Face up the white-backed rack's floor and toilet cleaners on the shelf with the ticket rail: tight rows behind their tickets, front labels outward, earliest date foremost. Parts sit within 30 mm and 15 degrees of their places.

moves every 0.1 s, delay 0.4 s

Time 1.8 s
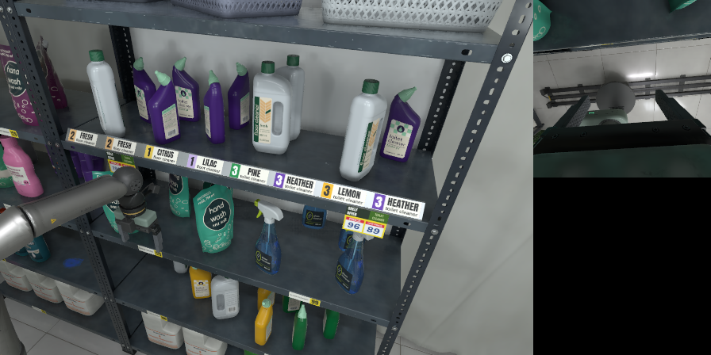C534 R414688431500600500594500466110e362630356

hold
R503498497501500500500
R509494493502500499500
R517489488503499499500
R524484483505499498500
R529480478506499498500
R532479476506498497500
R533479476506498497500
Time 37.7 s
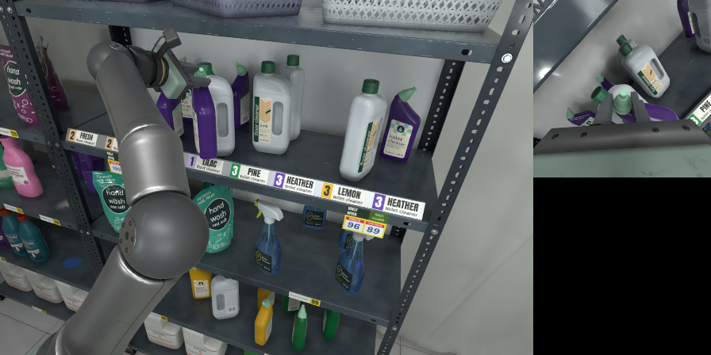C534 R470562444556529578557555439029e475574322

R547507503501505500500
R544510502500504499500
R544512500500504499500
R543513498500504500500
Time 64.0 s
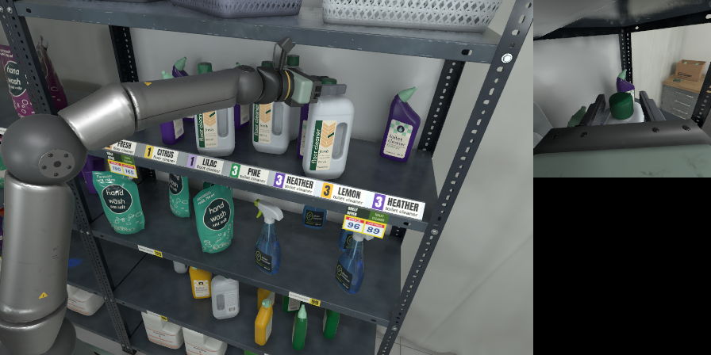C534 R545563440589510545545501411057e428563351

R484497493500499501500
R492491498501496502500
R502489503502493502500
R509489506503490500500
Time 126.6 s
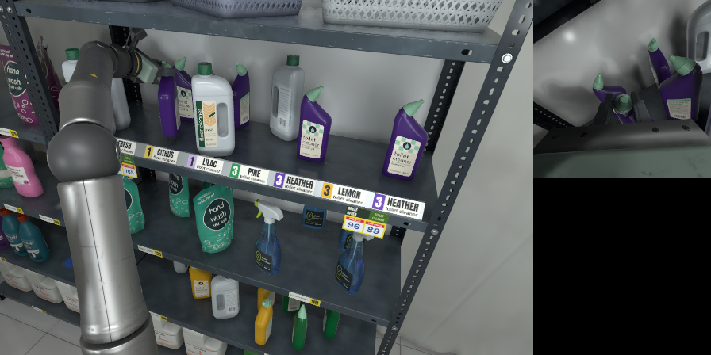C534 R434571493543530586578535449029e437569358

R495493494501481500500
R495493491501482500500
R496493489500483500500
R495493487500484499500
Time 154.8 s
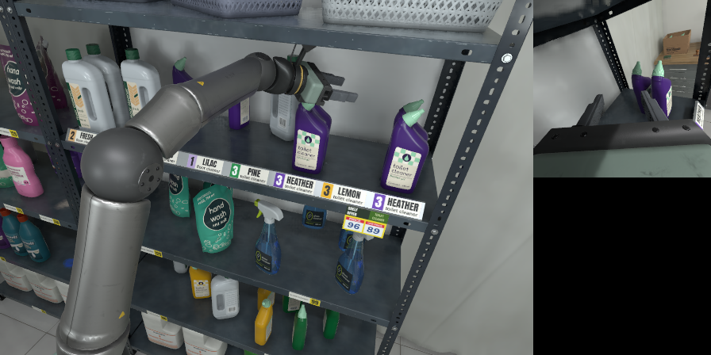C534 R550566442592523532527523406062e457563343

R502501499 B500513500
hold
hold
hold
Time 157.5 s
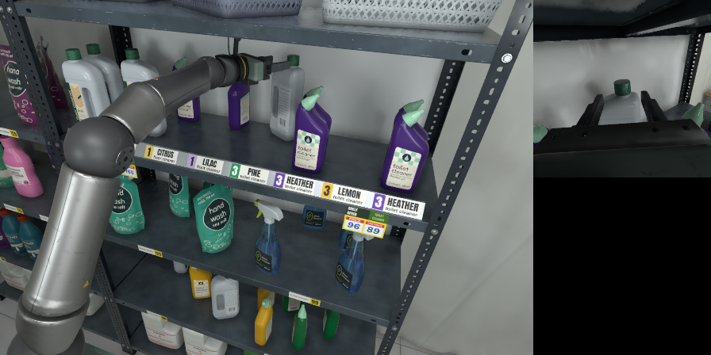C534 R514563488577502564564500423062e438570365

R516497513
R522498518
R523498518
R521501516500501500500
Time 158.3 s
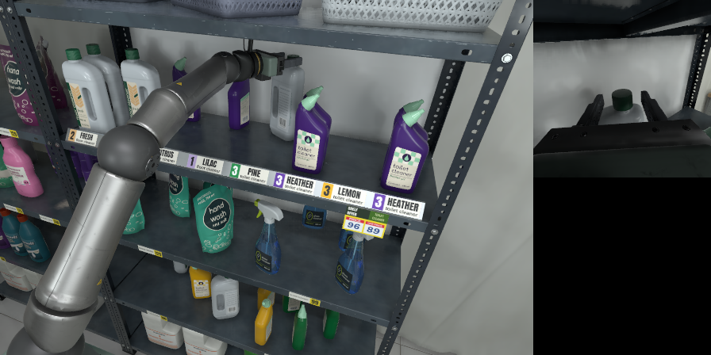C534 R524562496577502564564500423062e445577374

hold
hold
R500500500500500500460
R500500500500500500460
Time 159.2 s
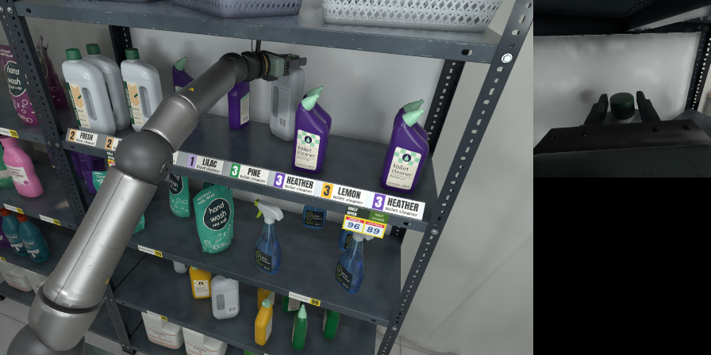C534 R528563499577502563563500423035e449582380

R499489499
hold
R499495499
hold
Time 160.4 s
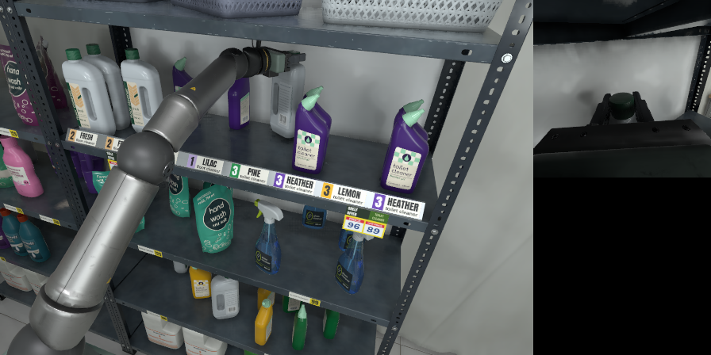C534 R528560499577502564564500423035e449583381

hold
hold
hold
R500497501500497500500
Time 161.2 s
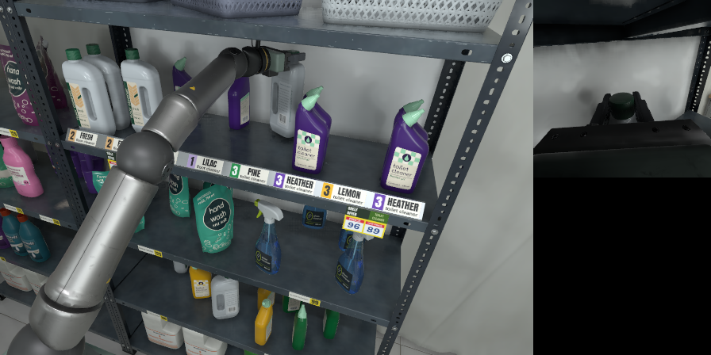C534 R527560499577502564564500423035e449583381

R499490508500483500500
R497492506500482500500
R495494502501482500500
R493495498501481500500
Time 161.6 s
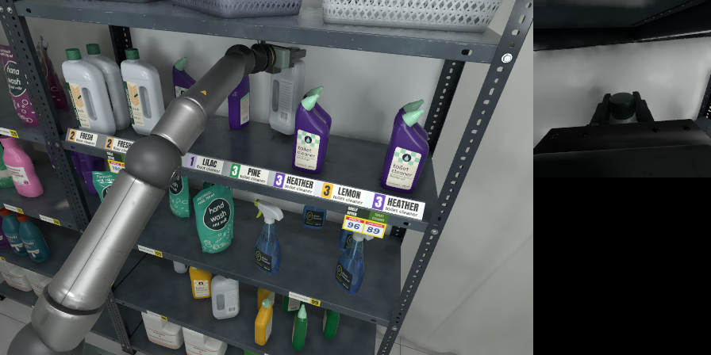C534 R528558502567504575575499433035e454585380

R489497496501481500500
R487498493501481500500
R483498490501481499500
R480499487501481499500
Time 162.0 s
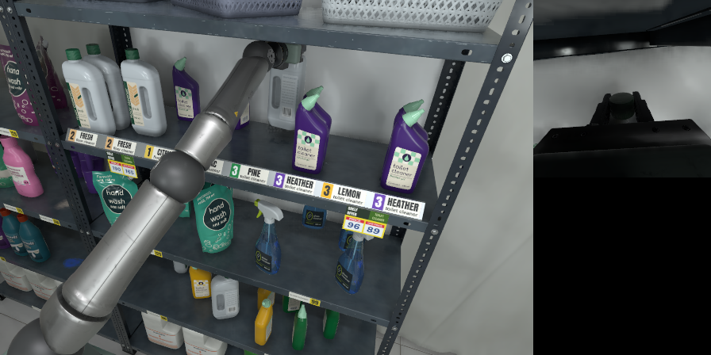C534 R526555505544504590590500456035e464593379

R477500485501481500500e518513487
R474500481500481500500e517512485
R471501478500481500500e517511481
R467502474500481500500e517511477
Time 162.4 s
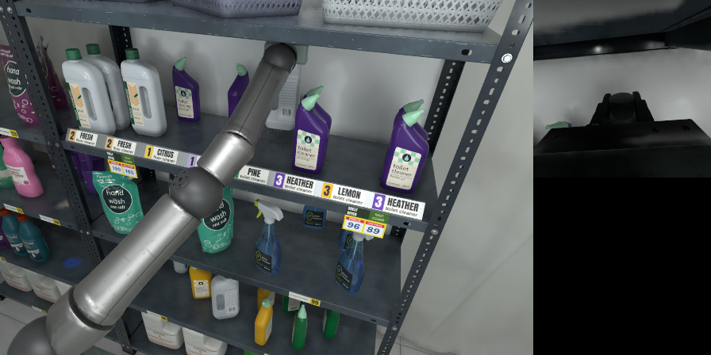C534 R522555502517503598599500483035e473599376

R465503470500481500500
R462504467500481500500
R460506464500481500500
R461507465500482500500
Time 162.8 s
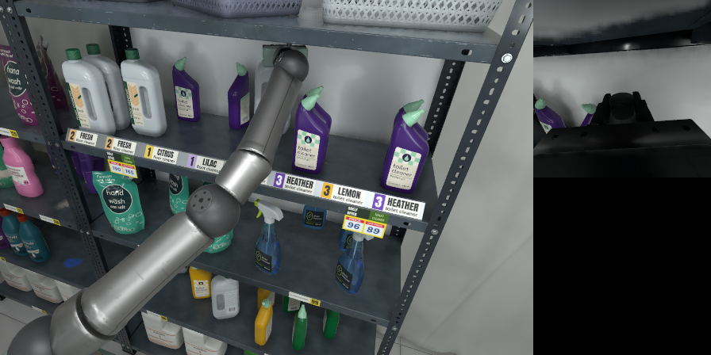C534 R512555493489502599599500511035e482604368

R464507468500484500500
R472508476499488500500e509514485
R480508484499492500500e507513491
R489508493
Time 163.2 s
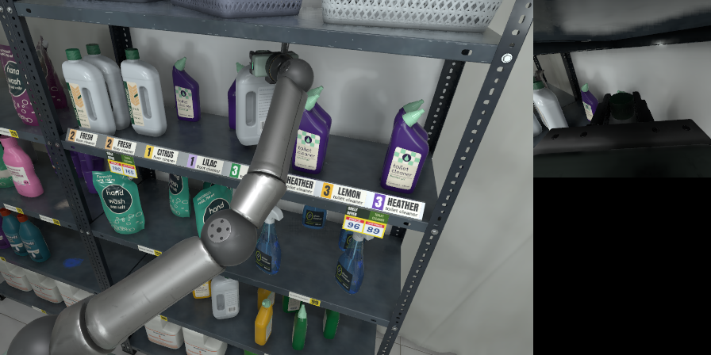C534 R497557478462501593593500538035e490609356

R495507498500498500500
R498505500
hold
hold
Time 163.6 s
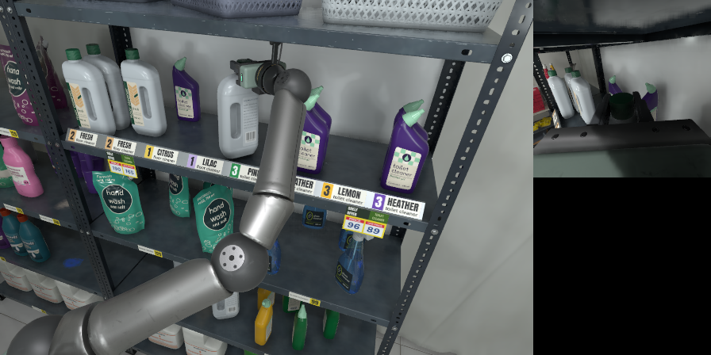C534 R486560466447501585585500553035e495615349

R499499500
hold
hold
R499498499500500501500
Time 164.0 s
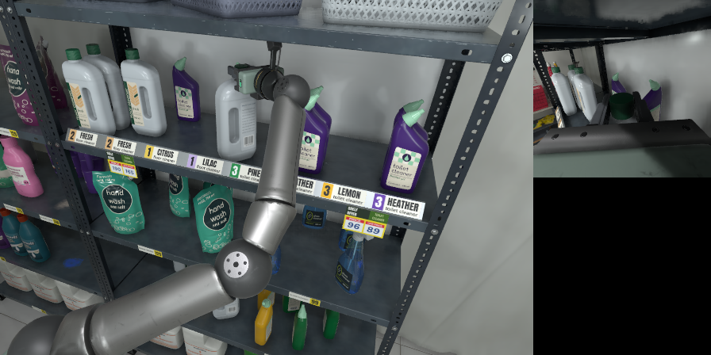C534 R485563466445501584584499555035e496617348

R499499499500500501522
R500500499500500500500
hold
hold
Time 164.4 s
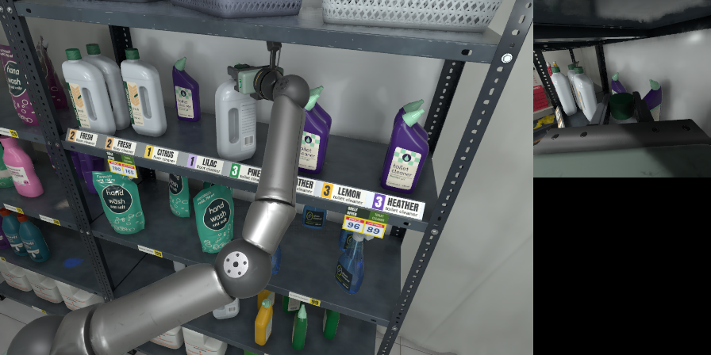C534 R485563466445502584584499555035e496617348

R500500501
R500497500
R500496499
R504497494
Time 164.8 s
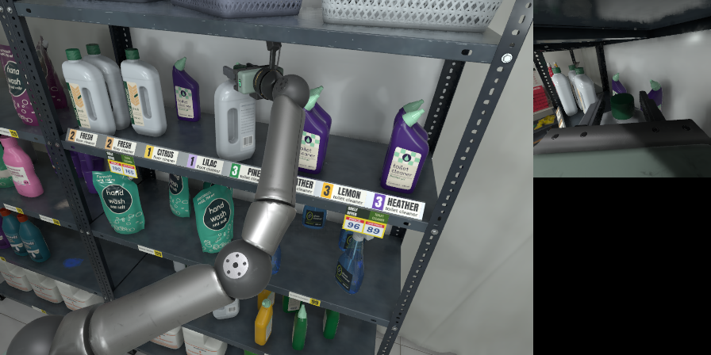C534 R485563465445501584584500555057e496617348

R508498487
R511499481
R512500479
R510499482503504502500
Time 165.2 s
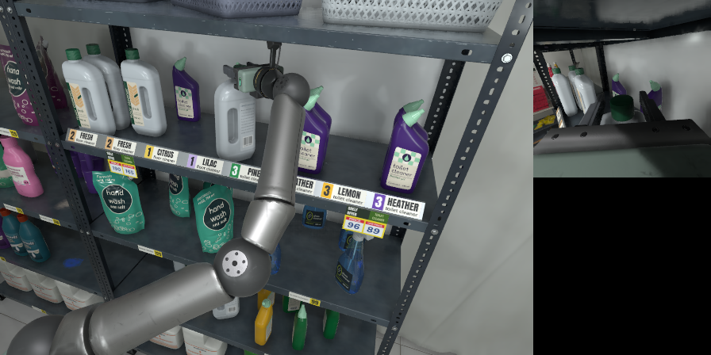C534 R485562465445501584584500555057e495616348

R507497486507508504500
R503496490511510505500
R500497494512511506500
R498498497512512505500
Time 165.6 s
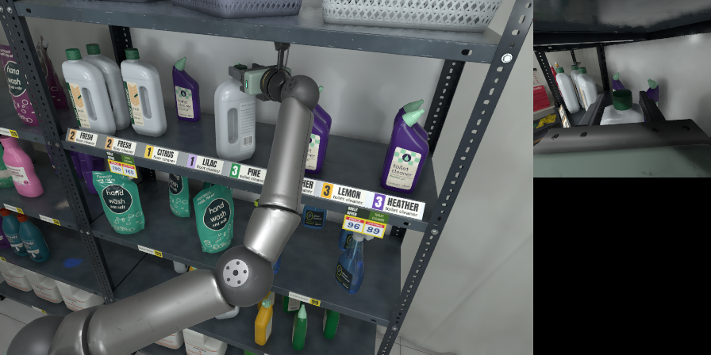C534 R489561458445502584584500555057e497617343

R497497498512513504500
R496497499511513504500
R496498500511514504500
R496498500511515503500
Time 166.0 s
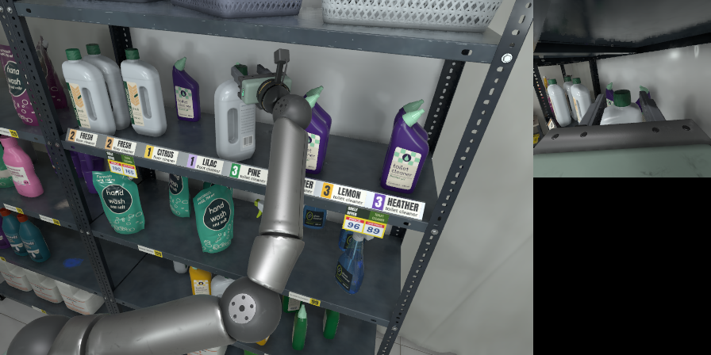C534 R491560454459485590591500542057e500624331

R495498500510515502500
R495498500509515501500
R495499501508516501500
R495499502506517501500
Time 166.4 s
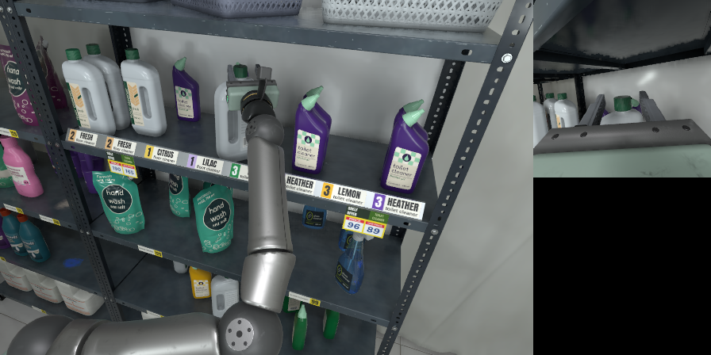C534 R490559453480467592598501522057e500624321

R494499502505517501500
R495499502504517501500
R496500502502518501500
R495500502500519502500
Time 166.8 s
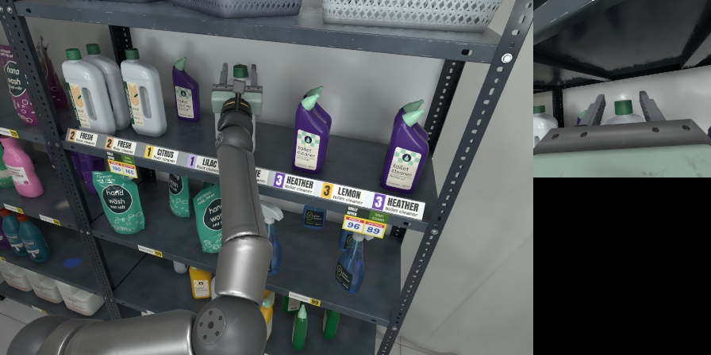C534 R487558453502454589600502499057e492609314

R495500503499519502500
R495500503497518503500
R495500503496517504500
R495500503495517505500
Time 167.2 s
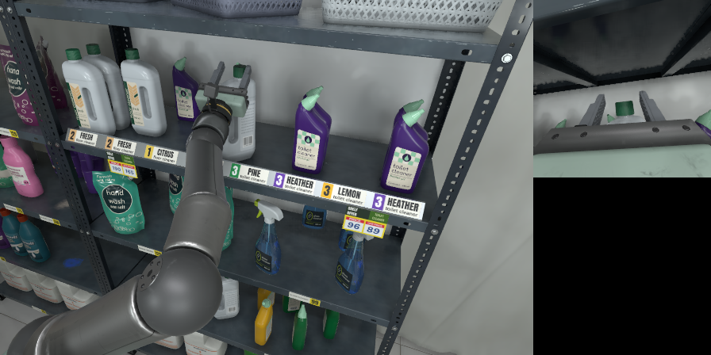C534 R485558454526449582596504473057e477588315

R495501504494516506500
R495502503493515506500
R495502502493515507500
R495503502492514509500
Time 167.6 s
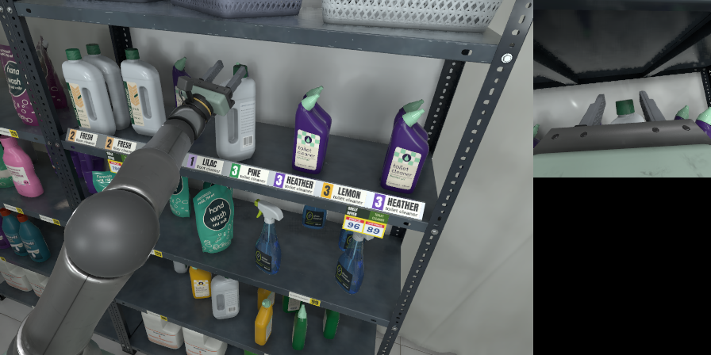C534 R483558455549454574585506447057e458572322

R494503501491513510500
R495504500491512510500
R495505500491511510500
R496505500492510509500
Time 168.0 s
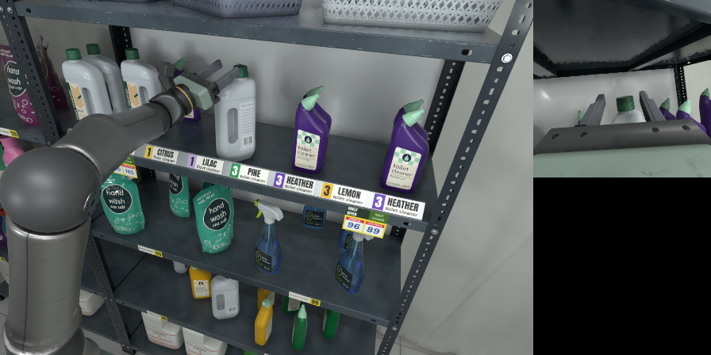C534 R481559456570466563569506428057e439563330

R496504500494508508500e474497514
R495502500495507507505e490500511
R497502499496506506500e507502508
R498503500496505505500
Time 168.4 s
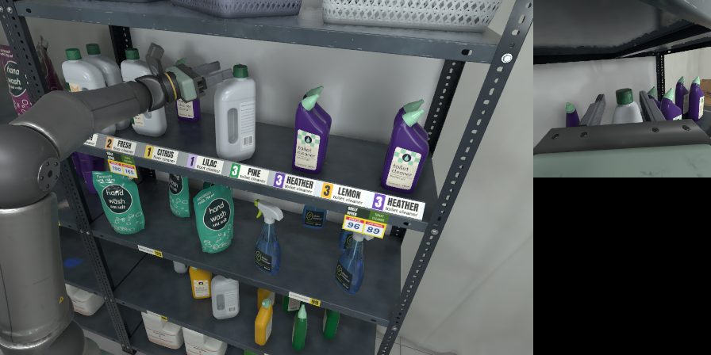C534 R478561456584486552553503416057e425560336

hold
hold
hold
hold
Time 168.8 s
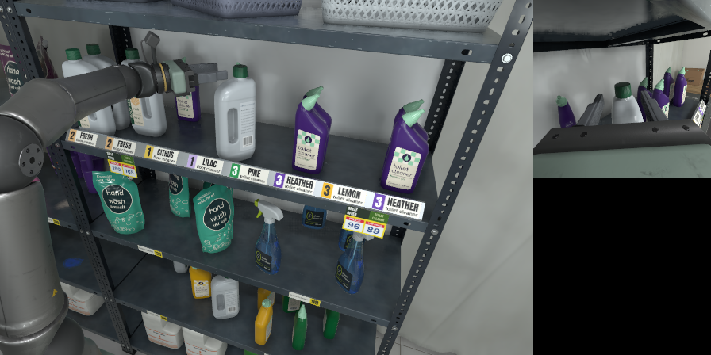C534 R476562456590499544544501410062e420559340

hold
hold
hold
hold
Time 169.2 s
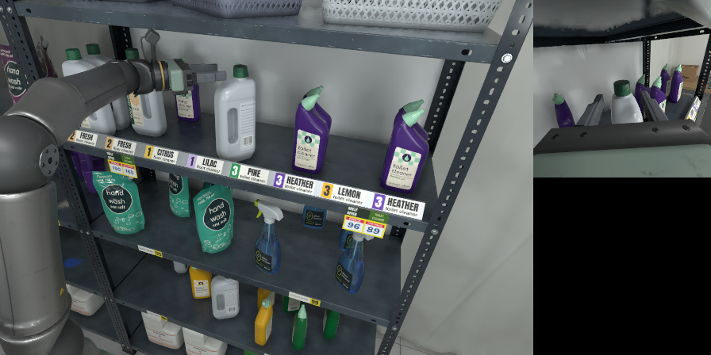C534 R476562456591502541541500409062e423560342

R500501500
R501501500
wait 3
R509498504
R518497508500499500500
R526499511
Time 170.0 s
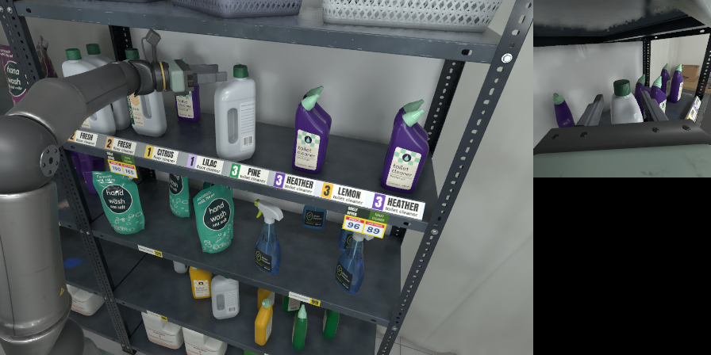C534 R476563456591502541541500409062e423560342

R526498511
R524501510
R520503508
R512503505
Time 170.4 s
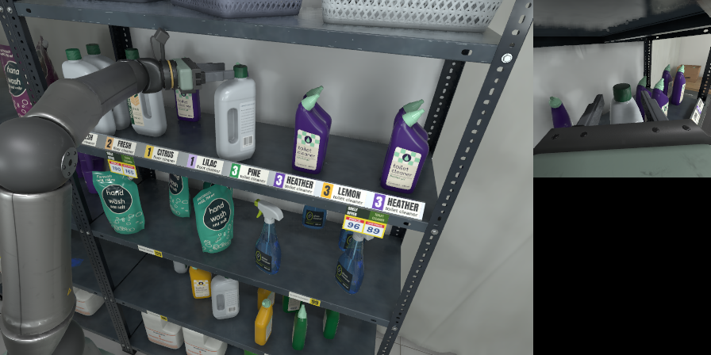C534 R482562459591502542542500409062e428561343

R505503503
hold
hold
R500500500500500500460
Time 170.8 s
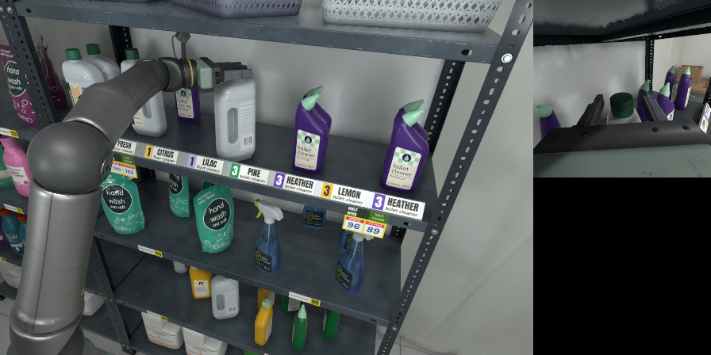C534 R492563463591502542542500409062e437564348

R500500500500500500460
R500500500500500500460
R500500500500500500490
R500499500500500500490
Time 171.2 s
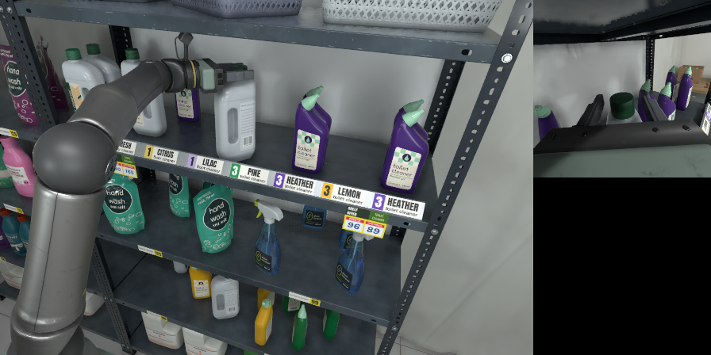C534 R492563464591502542542500409059e439565348

R500494500500500500490
R500489500
R499489499
hold
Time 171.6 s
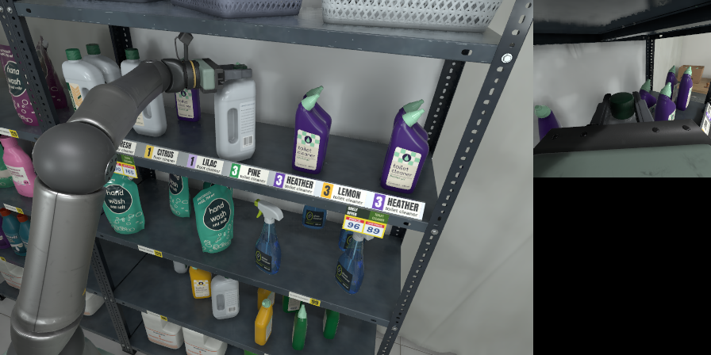C534 R492563464591502542542500409034e439565348

R499496499
hold
hold
R500498500
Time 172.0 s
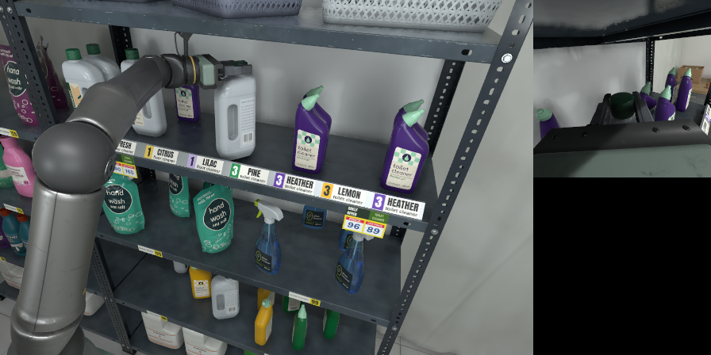C534 R492561464591502542542500409034e438565349

R500498500500499500500
R498498502500497500500e502500496
R495498504500494500500
R491499507500490500500
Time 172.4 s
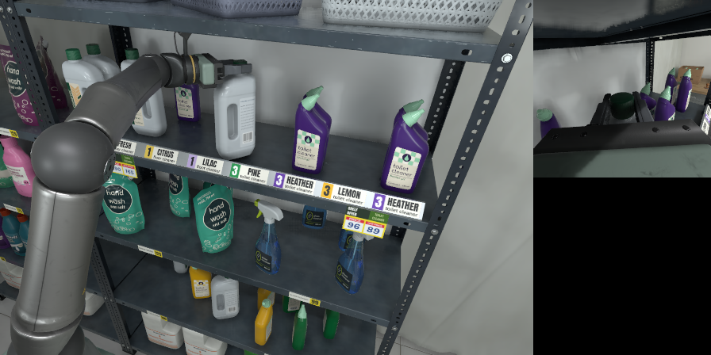C534 R492560464591502542542500409034e438564348

R487498509500487499500
R485498511500485499500
R484499512500483500500e497497485
R483499512501482500500
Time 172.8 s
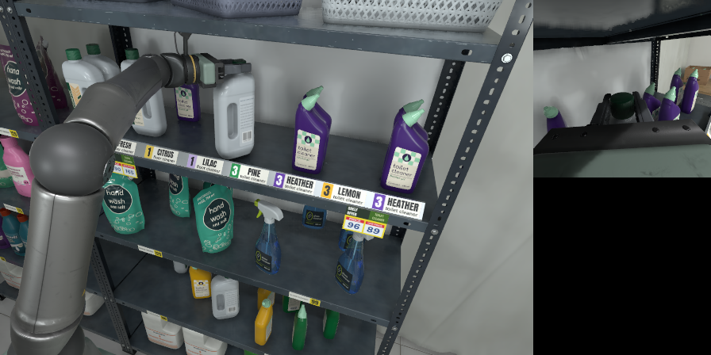C534 R491560465587502548548500413034e438564347

R482499512501482500500
R481498512501482500500
R480498510501482500500
R480498507501483499500
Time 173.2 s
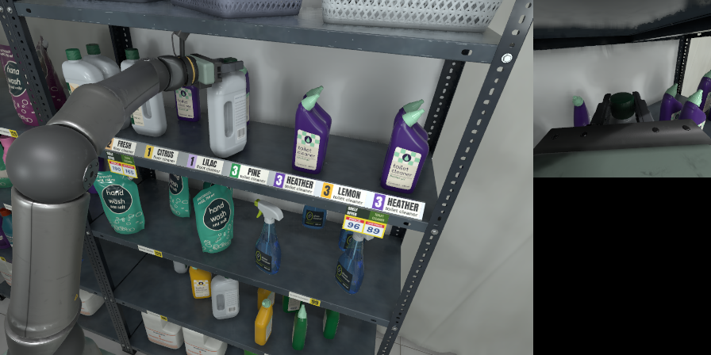C534 R484560470573501568568500427034e436563341

R480499507501483499500
R481499506501482499500
R481499504502482499500
R482498503502482499500
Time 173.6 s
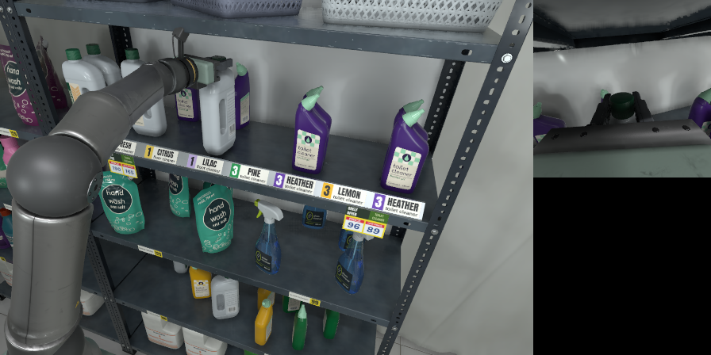C534 R475560475552500586586501448034e439563335

R482498503501482499500
R482498502501482499500
R481498501500482499500
R482498501499482500500
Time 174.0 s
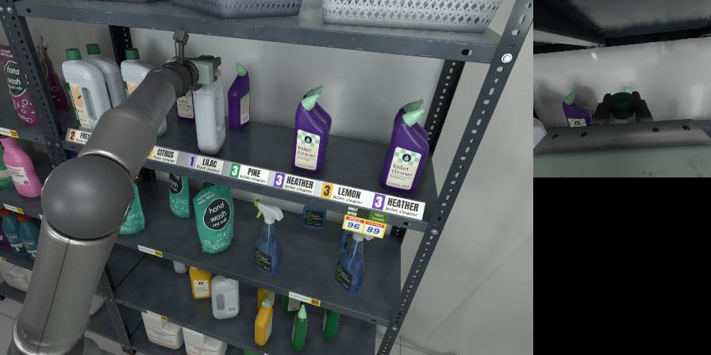C534 R466560477527498596596500473034e450568331

R481498501499483500500
R481498500498483500500
R480498500498482500500e494497509
R478497500499482500500e499500511
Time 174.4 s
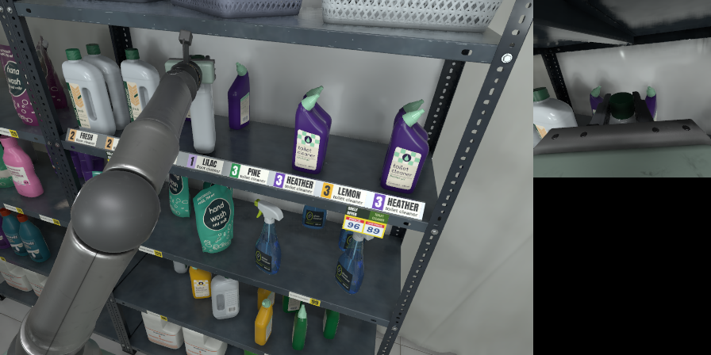C534 R458560478499498600600499501034e458572329

R478498501499483500500
R479498500499483500500
R477498499500482500500
R476499499500482500500
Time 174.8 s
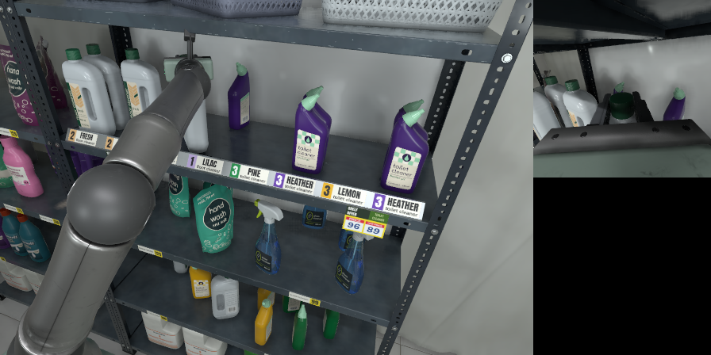C534 R449560478471501596596500529034e456571331

R476499499500482500500
R474498498501482499500
R472498497501483499500
R470498497500483500500
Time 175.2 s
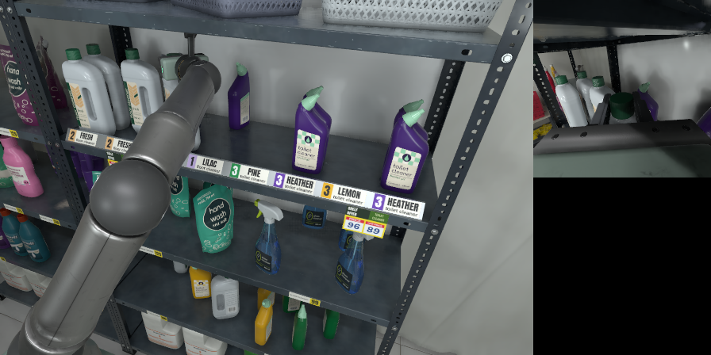C534 R439560477447502584584500554034e460573338

R468498498500484500500
R469498500501487500500
R471498502501490500500
R471498504500491500500
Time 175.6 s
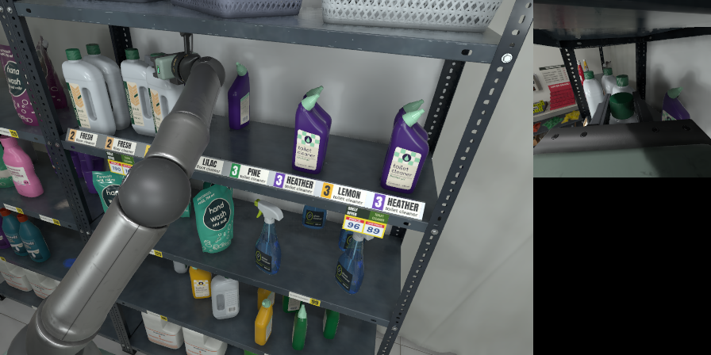C534 R427560476426502567567499574034e464577347

R470498506500493500500
R468498508500495500500
R468498509500496501500
R474501509500497501500
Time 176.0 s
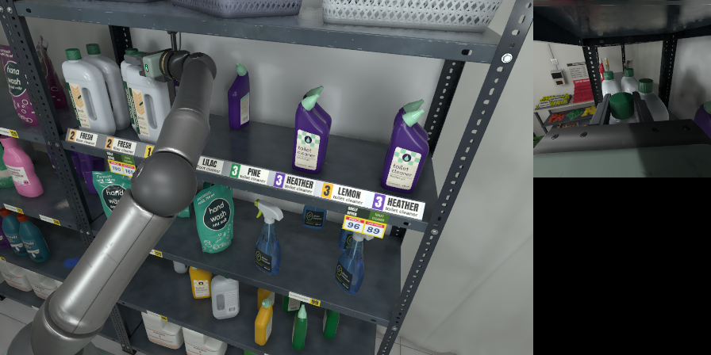C534 R413560476414502551551499586034e464581357

R482503507499498501500
R492504502499499500500
R498504500
R501503499
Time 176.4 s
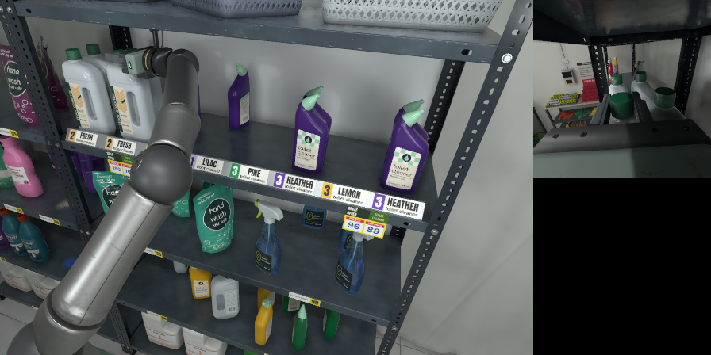C534 R399560480410502544544499590034e461582366

hold
hold
hold
hold
